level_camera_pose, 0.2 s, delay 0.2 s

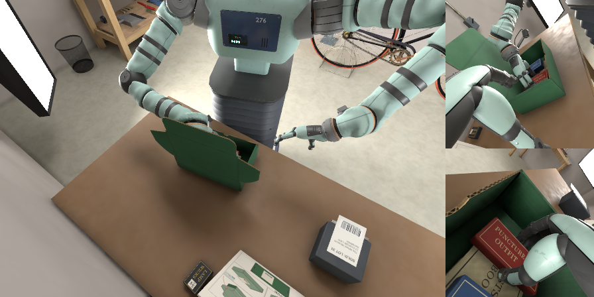R -15 732 438, 1 100 -1, 91 -2 -42, 40, tips 14 12 105, 18 64 105, 3 64 105. L 194 609 418, -23 97 7, 97 24 -8, 81, tips 13 17 100, 18 -95 102, 4 -96 102. Base. Camera 761, -4 83 56, 100 5 0
R496683360501600499591498458040t500500500i500500500m500500500 L548652354477597507597524492081t500500500i500500500m500500500 B500500500

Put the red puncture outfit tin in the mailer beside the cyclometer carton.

R496683360501600499591498458049t500494500i500506500m500506500 Li500496497m500499500
